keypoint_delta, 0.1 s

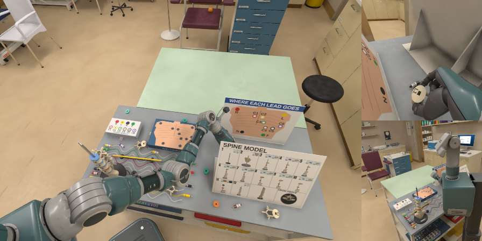R 240 905 495, 43 87 24, 47 1 -88, 23, tips 15 21 124, 16 72 126, 6 45 63, -10 42 57, -22 41 51. Base. Camera 969, -4 82 58, 100 5 0

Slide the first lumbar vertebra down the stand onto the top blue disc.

R495460494497500498489500528t502521495i502479495m500500500r500500500l500500500 B500500500
